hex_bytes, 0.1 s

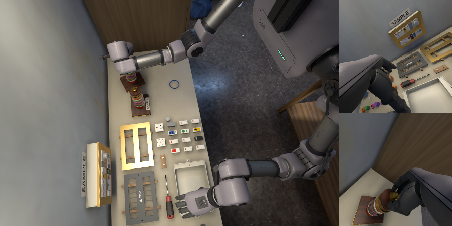R -233 836 617, 1 100 -1, -9 1 100, 26, tips 15 26 124, 22 67 126, 5 66 125, -12 43 56, -28 40 51. L 86 804 -31, 0 100 0, 95 0 30, 96, tips 15 12 123, 26 -105 124, 5 -106 125, -16 -106 122, -40 -102 103. Base. Camera 1062, 0 93 36, 100 0 0

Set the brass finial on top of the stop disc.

7FC7FA802805801540A608008008008008008008008008008007F181E8017FE810800800800800800800000800800800800800800800800800800800800800800800800800800
